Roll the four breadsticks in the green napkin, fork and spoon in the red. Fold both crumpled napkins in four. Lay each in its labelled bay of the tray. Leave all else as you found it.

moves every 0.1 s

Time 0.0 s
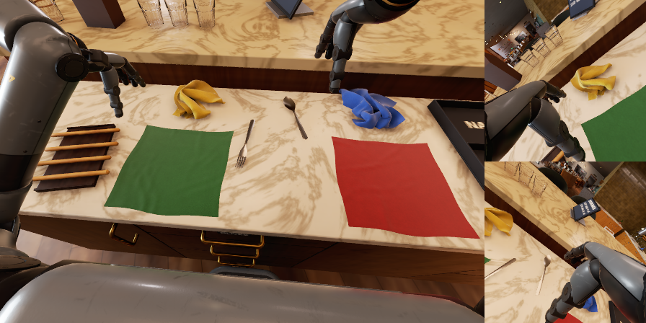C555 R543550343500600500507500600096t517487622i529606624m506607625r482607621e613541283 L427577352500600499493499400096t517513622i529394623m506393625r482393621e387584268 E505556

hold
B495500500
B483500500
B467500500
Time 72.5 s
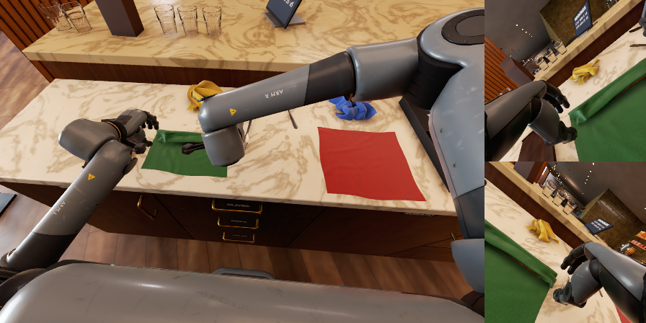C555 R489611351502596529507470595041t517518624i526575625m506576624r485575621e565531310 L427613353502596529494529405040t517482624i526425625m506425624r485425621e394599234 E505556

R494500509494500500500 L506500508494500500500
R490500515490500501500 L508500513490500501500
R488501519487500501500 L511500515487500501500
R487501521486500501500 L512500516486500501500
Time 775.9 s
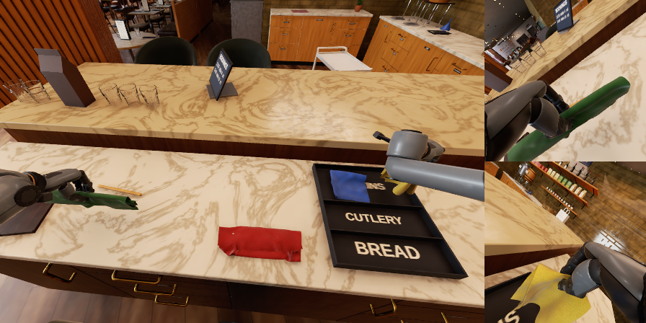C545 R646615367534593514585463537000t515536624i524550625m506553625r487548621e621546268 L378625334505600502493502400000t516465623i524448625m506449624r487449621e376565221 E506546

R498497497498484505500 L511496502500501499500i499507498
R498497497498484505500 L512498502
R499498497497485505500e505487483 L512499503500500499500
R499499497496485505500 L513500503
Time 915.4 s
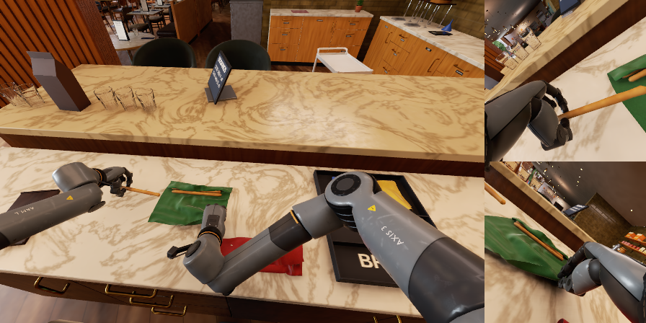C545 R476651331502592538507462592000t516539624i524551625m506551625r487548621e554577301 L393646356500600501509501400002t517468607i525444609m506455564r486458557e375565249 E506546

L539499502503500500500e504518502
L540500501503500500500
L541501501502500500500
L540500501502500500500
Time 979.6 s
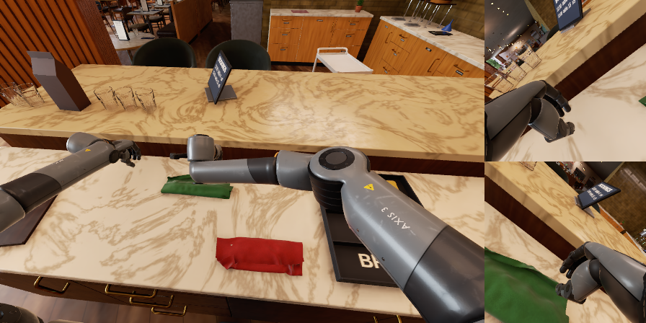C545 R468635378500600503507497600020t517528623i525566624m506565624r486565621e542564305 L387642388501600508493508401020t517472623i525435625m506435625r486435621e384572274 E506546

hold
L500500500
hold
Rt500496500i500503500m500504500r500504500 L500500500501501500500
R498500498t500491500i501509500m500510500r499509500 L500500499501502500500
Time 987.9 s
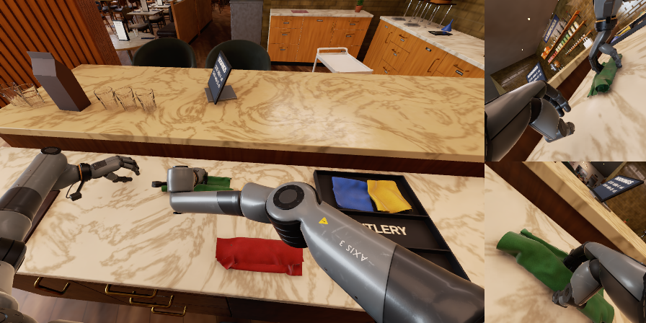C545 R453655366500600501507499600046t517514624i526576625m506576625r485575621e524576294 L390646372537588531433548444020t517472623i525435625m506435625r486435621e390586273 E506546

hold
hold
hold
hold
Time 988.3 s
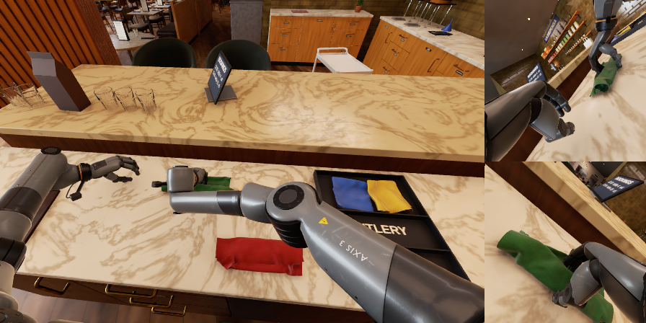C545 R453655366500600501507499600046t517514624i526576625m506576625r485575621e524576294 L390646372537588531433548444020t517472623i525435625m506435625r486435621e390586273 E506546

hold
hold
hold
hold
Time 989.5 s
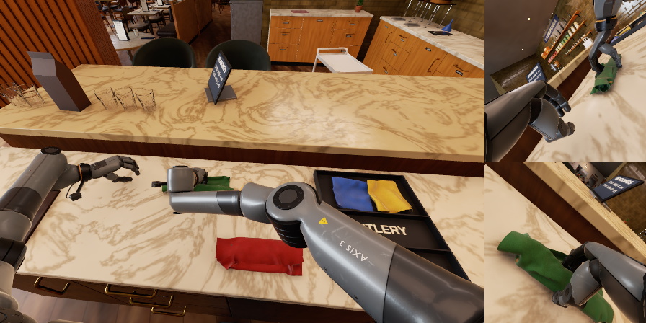C545 R453655366500600501507499600046t517513624i526576625m506575624r485575621e524576294 L390646372537588531433548444020t517472623i525435625m506435625r486435621e390586273 E506546

hold
hold
Rt500508499i500495500m500496500r500499500
Rt500506499i500495500m500496500r500499500
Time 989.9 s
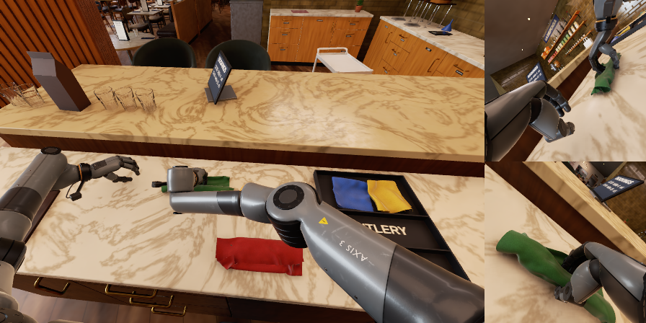C545 R453655366500600501507499600033t518523623i526572624m506572624r485574621e524576294 L390646372537588531433548444020t517472623i525435625m506435625r486435621e390586273 E506546

Rm500496500
Rt500506499i500495499m500496499r500499500
Rt500506499i500495499m500496499
Rr500499500
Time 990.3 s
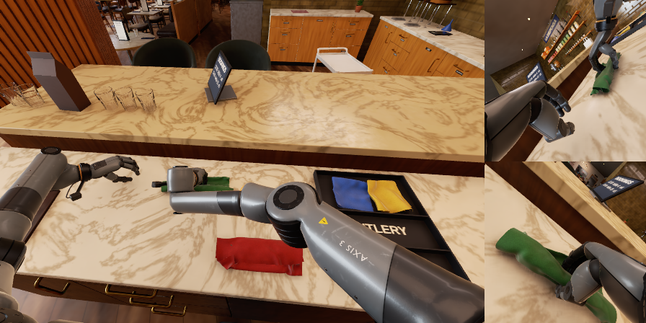C545 R453655366500600501507499600027t517526623i525568624m506569624r485573621e524576294 L390646372537588531433548444020t517472623i525435625m506435625r486435621e390586273 E506546

Ri500496500m500497500
Rt500505500m500497500r500499500
Rm500497500
Rt501506499i500496499m500496499r500499500
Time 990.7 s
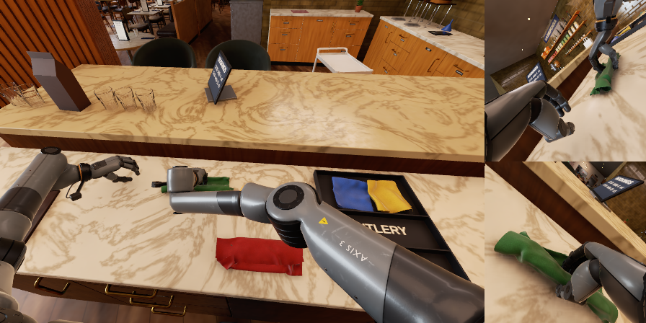C545 R453655366500600501507499600024t517526623i525567624m506568624r485572621e524576294 L390646372537588531433548444020t517472623i525435625m506435625r486435621e390586273 E506546

Rt501507499i500495499
Rm500496499
Rr500499500
Rm500496499
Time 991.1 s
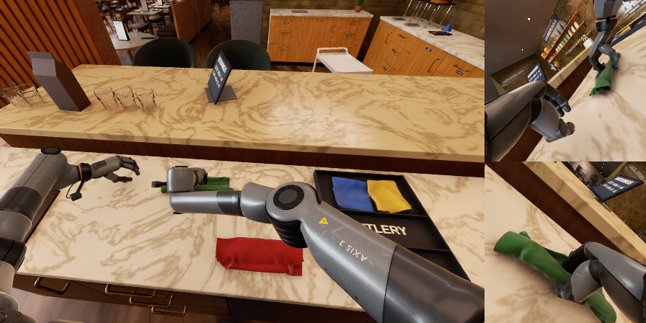C545 R453655366500600501507499600024t517526623i525566624m506567624r485571621e524576294 L390646372537588531433548444020t517472623i525435625m506435625r486435621e390586273 E506546

Ri500495499
Rt501508498m500496499r500499500
hold
hold
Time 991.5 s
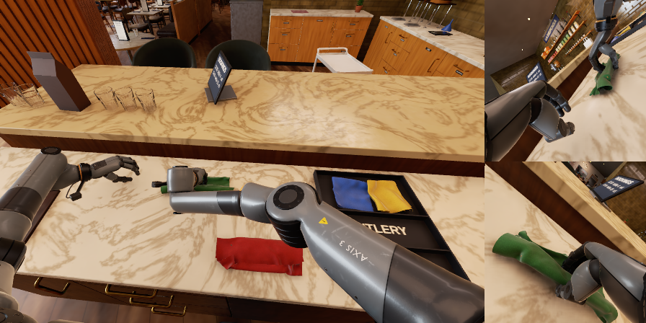C545 R453655366500600501507499600023t517526623i525566624m506566624r485570621e524576294 L390646372537588531433548444020t517472623i525435625m506435625r486435621e390586273 E506546

Rm500496499
Rr500499500
hold
hold
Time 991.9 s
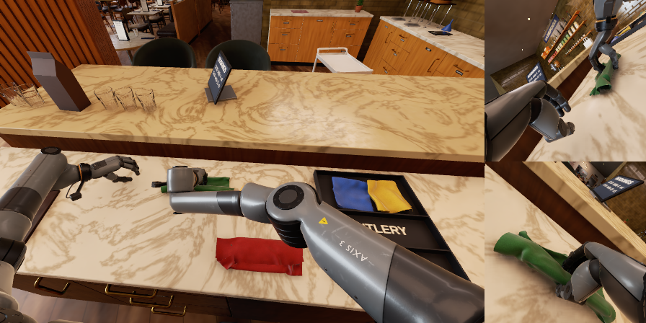C545 R453655366500600501507499600022t517527623i525565624m506565624r485569621e524576294 L390646372537588531433548444020t517472623i525435625m506435625r486435621e390586273 E506546

hold
Rt500506499i500497499r500499500
Rm500498500
Ri500497500
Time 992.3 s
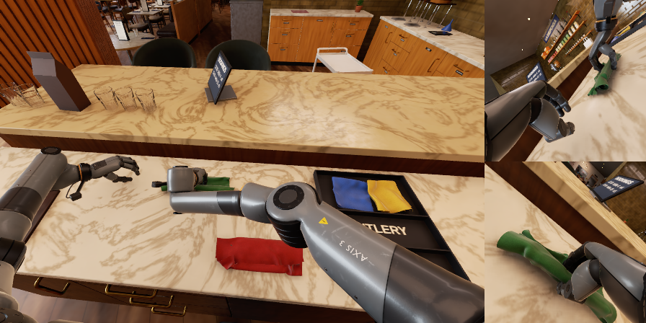C545 R453655366500600501507499600015t517531622i525563624m506564624r485568621e524576294 L390646372537588531433548444020t517472623i525435625m506435625r486435621e390586273 E506546

Rt500504500m500497500
Rm500497499
Rt501505499i500496499m500497499
Rt501506499i500495499m500496499
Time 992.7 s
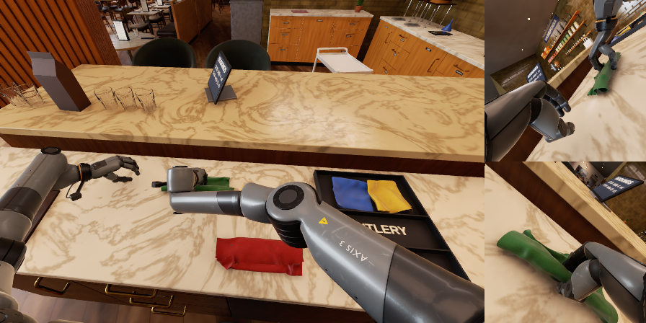C545 R453655366500600501507499600014t517532623i525562624m506562624r486568621e524576294 L390646372537588531433548444020t517472623i525435625m506435625r486435621e390586273 E506546

hold
hold
hold
Rt501506498m500497499
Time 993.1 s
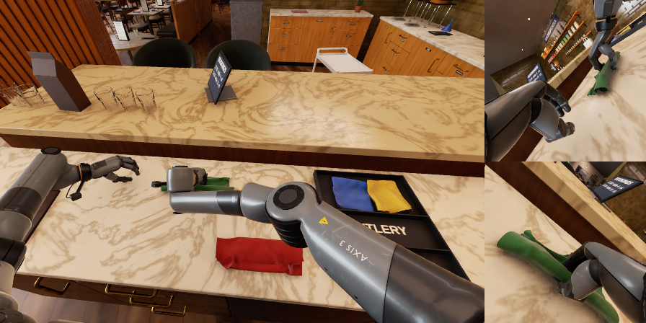C545 R453654366500600501507499600012t517532623i525561624m506561624r486568621e524576294 L390646373537588531433548444020t517472623i525435625m506435625r486435621e390586273 E506546

Ri500496499
hold
hold
hold
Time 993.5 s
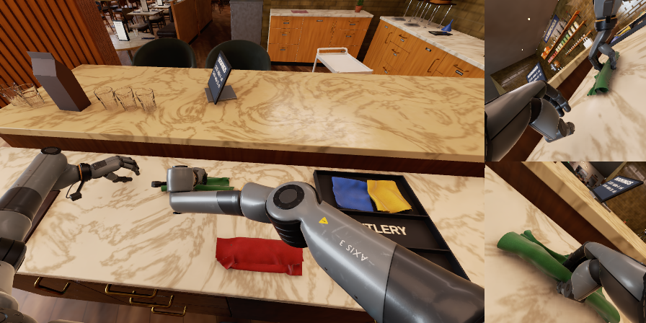C545 R453654366500600501507499600012t517532623i525560624m506560624r486568621e524576294 L390646373537588531433548444020t517472623i525435625m506435625r486435621e390586273 E506546

hold
hold
hold
hold
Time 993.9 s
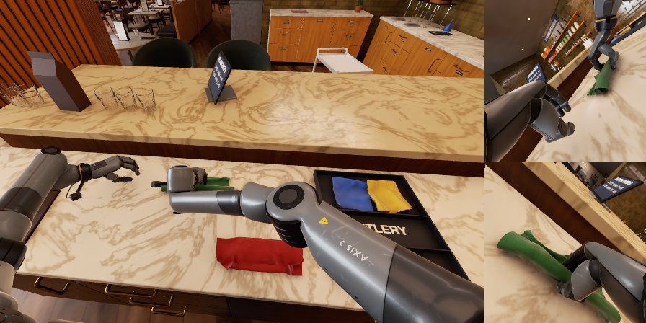C545 R453654366500600501507499600012t517532623i525560624m506560624r486568621e524576294 L390646373537588531433548444020t517472623i525435625m506435625r486435621e390586273 E506546

R501501500
R501500500
R501499500
R501498500
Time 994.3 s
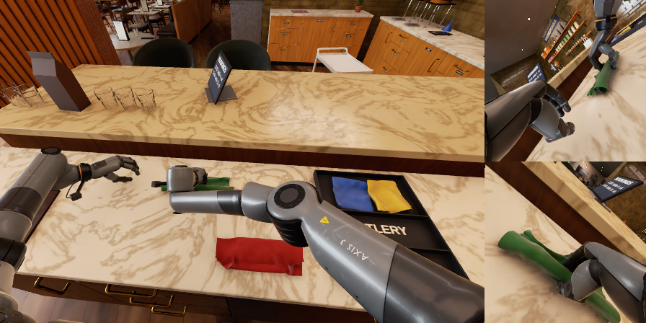C545 R453654366500600501507499600012t517532622i525560624m506560624r486568621e524576294 L390646372537588531433548444020t517472623i525435625m506435625r486435621e390586273 E506546

R500496500
R500495500
R500495500
R500495500
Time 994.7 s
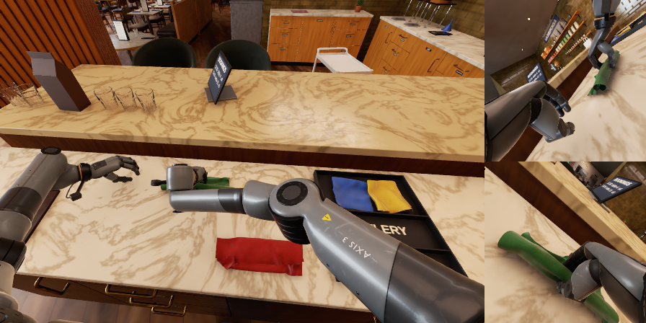C545 R453652366500600501507499600011t517532622i525560624m506560624r486568621e525575295 L390646372537588531433548444020t517472623i525435625m506435625r486435621e390586273 E506546

R500495500
R500494500
R501494500
R501494500
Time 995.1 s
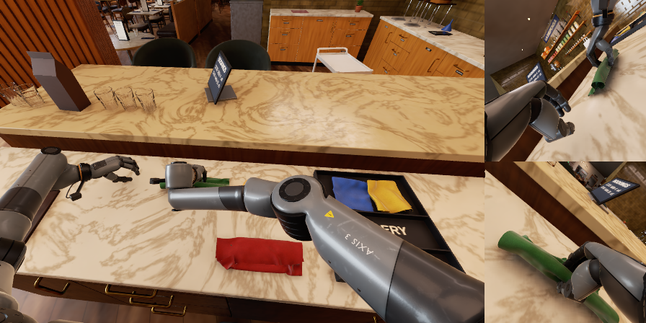C545 R453650366500600501507499600011t517532622i525560624m506560624r486568621e526574296 L390646372537588531433548444020t517472623i525435625m506435625r486435621e390586273 E506546

R500494500
R500493499
R500493499
R500493500
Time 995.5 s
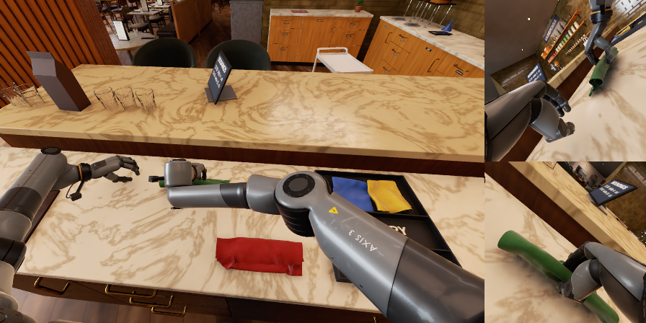C545 R453648366500600501507499600011t517532622i525560624m506560624r486568621e527572297 L390646372537588531433548444020t517472623i525435625m506435625r486435621e390586273 E506546

R501493500e502493504
R501492499
R500492499
R500493499
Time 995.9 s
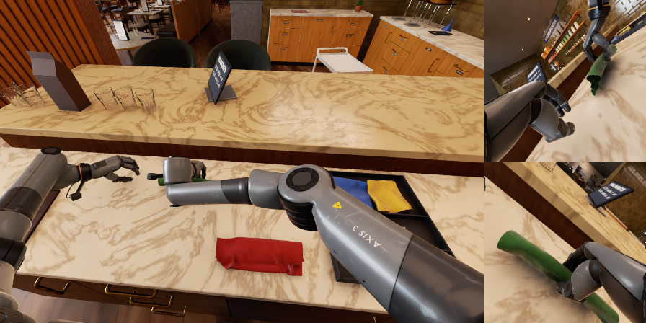C545 R453644366500600501507499600011t517532622i525560624m506560624r486568621e529570299 L390646372537588531433548444020t517472623i525435625m506435625r486435621e390586273 E506546

R500494500
R500496500
R500498500
hold
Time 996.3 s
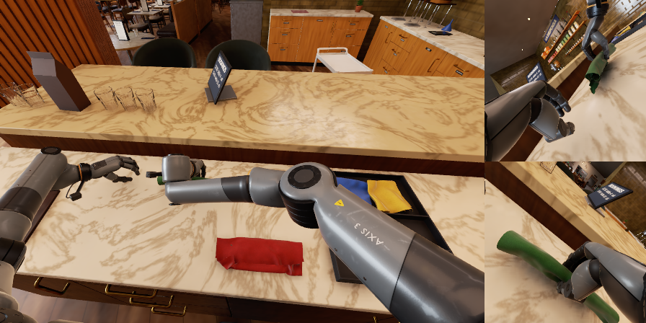C545 R453642366500600501507499600011t517532622i525560624m506560624r486568621e529569299 L390646372537588531433548444020t517472623i525435625m506435625r486435621e390586273 E506546

hold
hold
hold
hold
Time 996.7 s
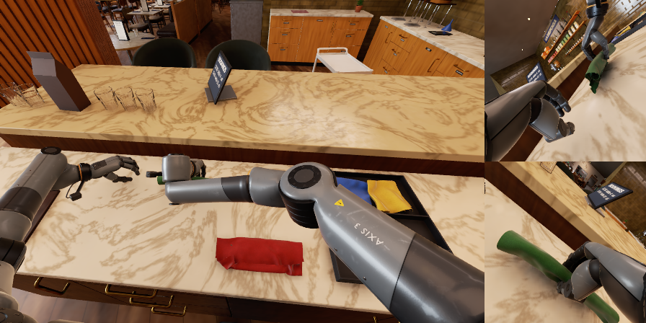C545 R453642366500600501507499600011t517532622i525560624m506560624r486568621e529569299 L390646372537588531433548444020t517472623i525435625m506435625r486435621e390586273 E506546

hold
hold
hold
hold
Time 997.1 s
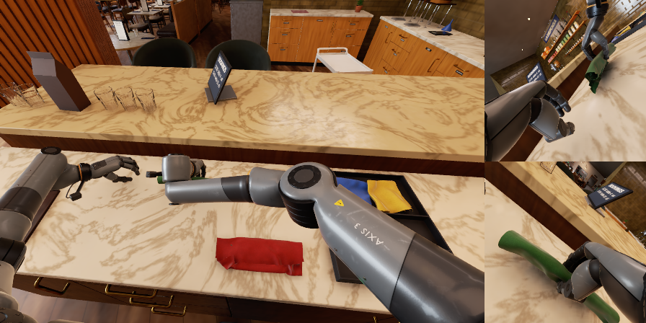C545 R453642366500600501507499600011t517533622i525560624m506560624r486568621e529569299 L390646372537588531433548444020t517472623i525435625m506435625r486435621e390586273 E506546

Rt500506499
hold
hold
Ri500496499
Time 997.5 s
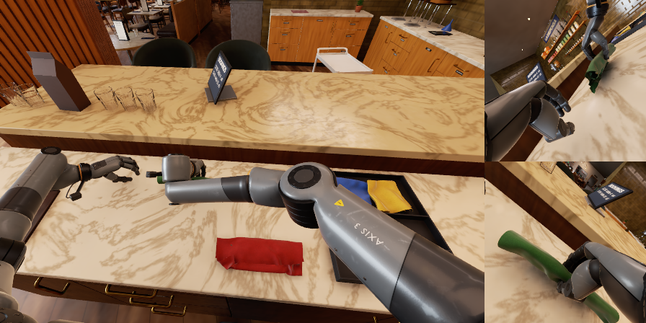C545 R453642366500600501507499600011t517533623i525560624m506561624r486568621e529569299 L390646372537588531433548444020t517472623i525435625m506435625r486435621e390586273 E506546

hold
Rm500497499
hold
hold
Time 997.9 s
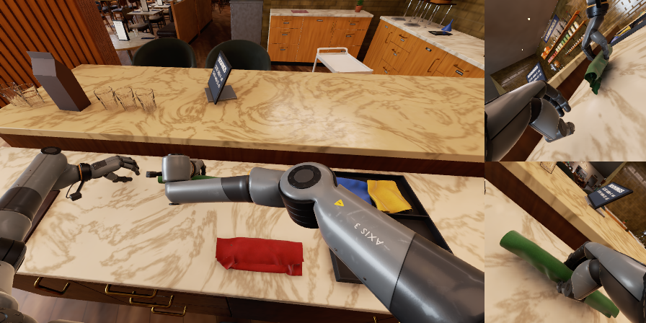C545 R453642366500600501507499600011t517533623i525560624m506561624r486568621e529569299 L390646372537588531433548444020t517472623i525435625m506435625r486435621e390586273 E506546

Rt501506498m500496499
hold
hold
hold
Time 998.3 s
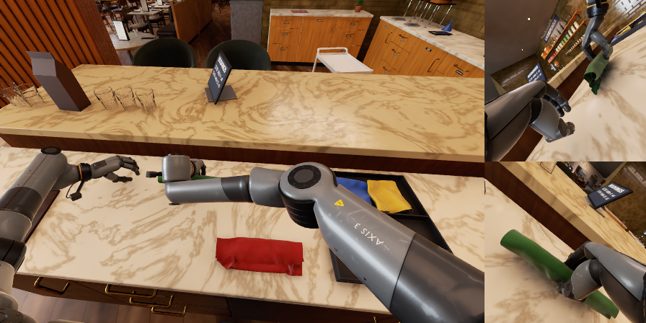C545 R453642366500600501507499600011t517533623i525560624m506560625r486568621e529569299 L390646372537588531433548444020t517472623i525435625m506435625r486435621e390586273 E506546

hold
hold
hold
hold
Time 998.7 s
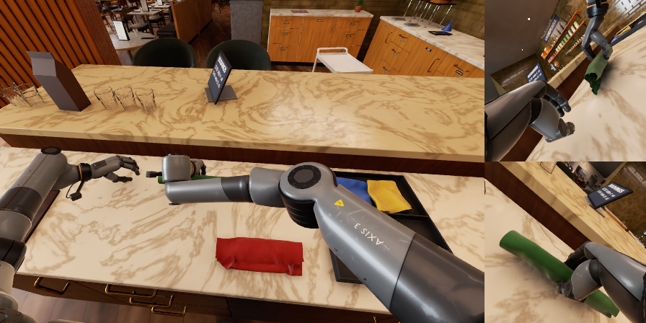C545 R453642366500600501507499600011t517533623i525560624m506560625r486568621e529569299 L390646372537588531433548444020t517472623i525435625m506435625r486435621e390586273 E506546

hold
hold
hold
hold
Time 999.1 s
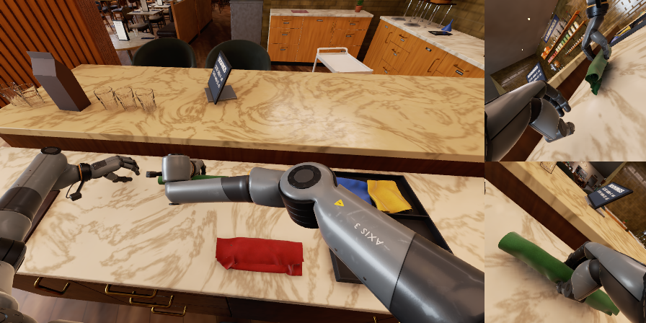C545 R453642366500600501507499600011t517532623i525560624m506560625r486568621e529569299 L390646372537588531433548444020t517472623i525435625m506435625r486435621e390586273 E506546

hold
hold
hold
hold
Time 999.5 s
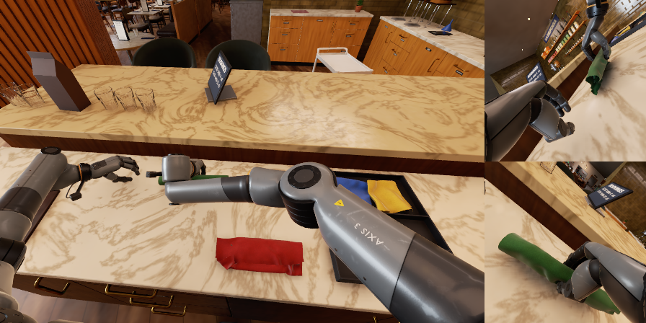C545 R453642366500600501507499600011t517532623i525560625m506560625r486568621e529569299 L390646372537588531433548444020t517472623i525435625m506435625r486435621e390586273 E506546

hold
hold
hold
hold
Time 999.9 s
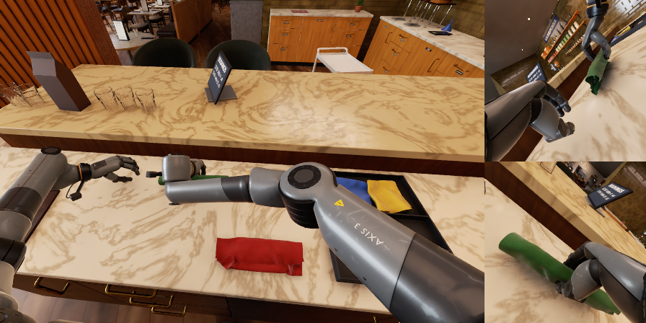C545 R453642366500600501507499600011t517532623i525560625m506560625r486568621e529569299 L390646372537588531433548444020t517472623i525435625m506435625r486435621e390586273 E506546

hold
hold
hold
hold
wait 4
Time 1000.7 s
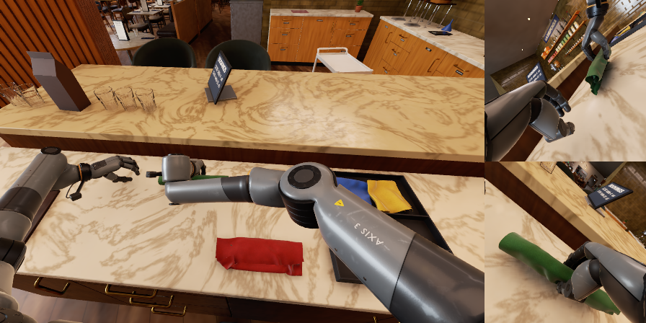C545 R453642366500600501507499600011t517532623i525560625m506560625r486568621e529569299 L390646372537588531433548444020t517472623i525435625m506435625r486435621e390586273 E506546

Le505509499
Le509516499
Le512517500
Le513515502
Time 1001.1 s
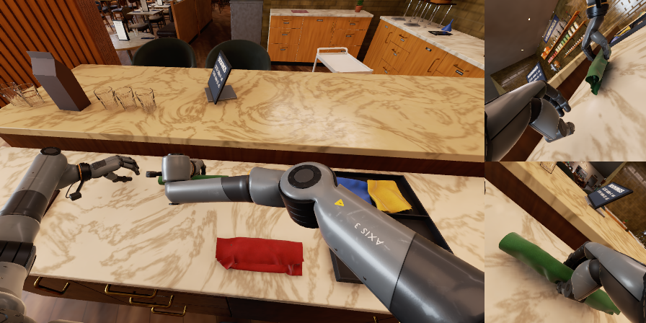C545 R453642366500600501507499600011t517532623i525560625m506560625r486568621e529569299 L390646373537588531433548444020t517472623i525435625m506435625r486435621e394591273 E506546

Le514514503
Le514513505
R501499499 Le515512506
R501497499 L500499499499499500500
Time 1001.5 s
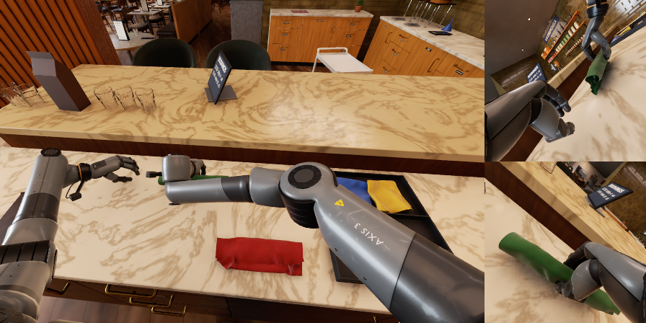C545 R453642366500600501507499600011t517532623i525560625m506560625r486568621e529569299 L390646372537588531433548444020t517472623i525435625m506435625r486435621e400596275 E506546

R502494500 L501498498499498501500
R504490500 L500496496499496502500
R507486499 L501495494498495502500
R510485498 L501493494498493502500e501513480
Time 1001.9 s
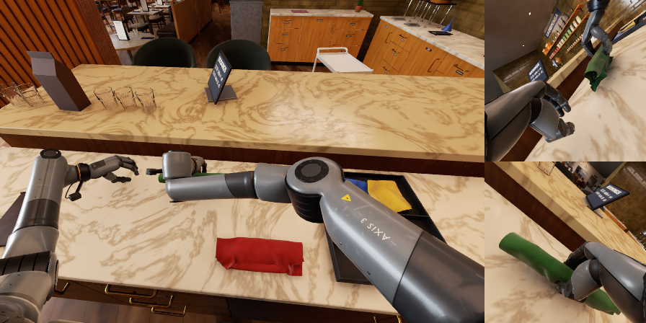C545 R454638365500600501507499600011t517532623i525560625m506560625r486568621e533567301 L390645371534589531435546439020t517472623i525435625m506435625r486435621e400600269 E506546

R513485498500499500500 L502493493498492503500
R515485498 L503492493498492503500
R515486497499499500500e521488507 L503492493497492503500
R516489497499498500500 L502492492497492502500
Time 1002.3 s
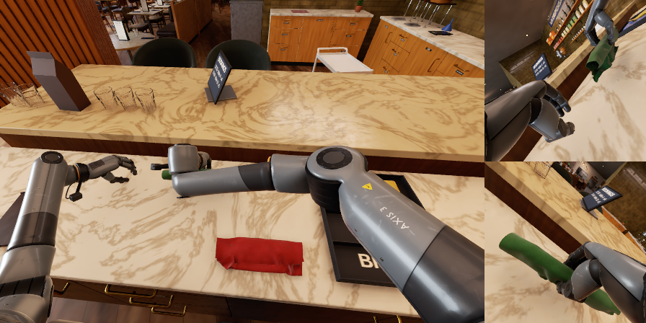C545 R460632364500600501506499600011t517532623i525560625m506560625r486568621e541563305 L390642368526592531441540430020t517472623i525435625m506435625r486435621e400605260 E506546

R518491497 L502493492497491502500
R520493497500499500500 L504492492497490502500
R523494497500498500500 L507491491496490503500
R527494496499497500500 L509491490496490503500
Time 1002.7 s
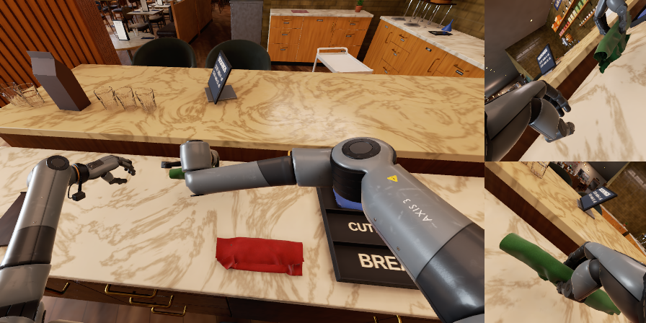C545 R469628363500600502503498600011t517532623i525560625m506560625r486568621e552560307 L392638364518594529450534420020t517472623i525435625m506435625r486435621e401607251 E506546

R530494495499497500500e532491501 L511491490496490503500
R532495495500497500500e534490499 L512490490495489502500
R534495495500497500500e535492497 L514490490495488502500
R536496494499497500500e537494494 L515491490495488502500
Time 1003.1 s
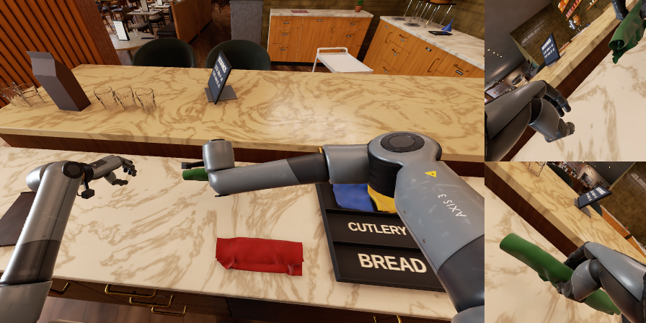C545 R480626362499600502499498600011t517532623i525560625m506560625r486568621e567557306 L396635361511596525462527412020t517472623i525435625m506435625r486435621e402610243 E506546

R537496494499496500500e537493492 L516492489495489502500
R537497494500496500500e536492490 L516492489495489502500
R537498494500496499500 L515493489495489501500
R535498494499496499500 L514494489496489501500
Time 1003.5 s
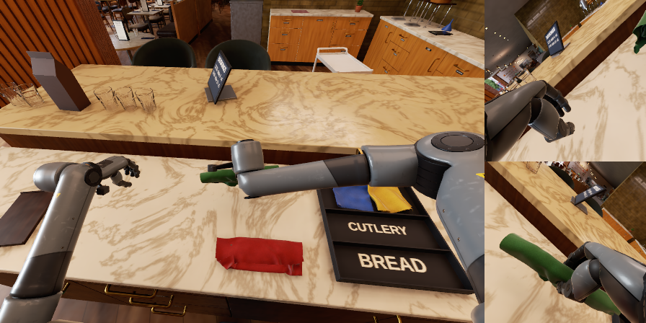C545 R498625359500600502492498600011t517532623i525560625m506560625r486568621e583554302 L403631355504598518479519404020t517472623i525435625m506435625r486435621e406613239 E506546

R533499494499496500500 L514495489496489501500
R532500495499497500500 L514496489496490500500
R532500495500497500500e525492485 L513497489496491500500
R531499495500496500500 L513498489497491500500
